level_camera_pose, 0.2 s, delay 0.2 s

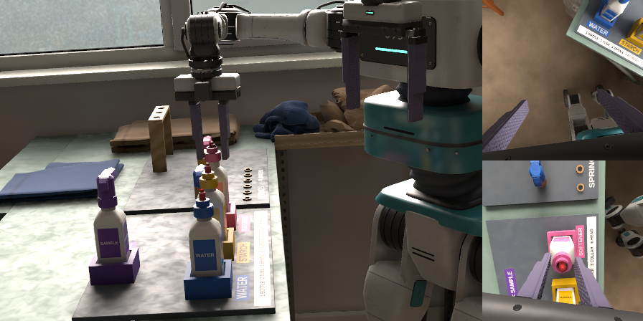R -87 437 1613, 0 100 0, 97 0 -22, 43. L 209 277 1241, 0 100 0, -57 0 82, 128. Base. Camera 610, -2 27 96, 100 6 0
R478609653500600500597500478043 L552569560500600500443500582128 B500500500

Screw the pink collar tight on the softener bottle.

R478609653500600500579500562043
